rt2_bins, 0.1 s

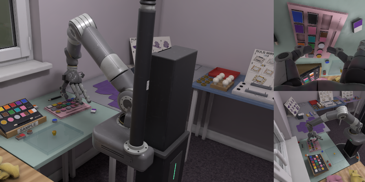R 611 -147 59, -7 18 -98, -100 2 8, 45, tips 0 -34 160, 30 125 157, 0 34 164, -30 125 157. Base. Camera -504 877 756, 50 -78 -39, -83 -56 7

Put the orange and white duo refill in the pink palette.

0 132 134 128 129 129 134 112 128 122 129 128 128 128 128 131 127 128 128 128 128 128 128
